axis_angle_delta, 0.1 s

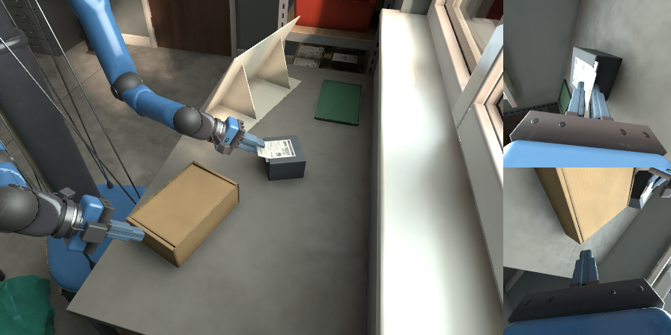R 625 -164 157, 43 58 -69, 0 76 64, 0. L 643 269 95, 64 58 -50, -37 -33 -87, 14. Base. Camera 1038 -349 738, -40 59 -71, 83 56 0

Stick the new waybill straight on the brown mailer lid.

right position: 0.0 0.0 0.0
left position: -0.2 -0.2 -0.6
base: 0.0 0.0 0.0
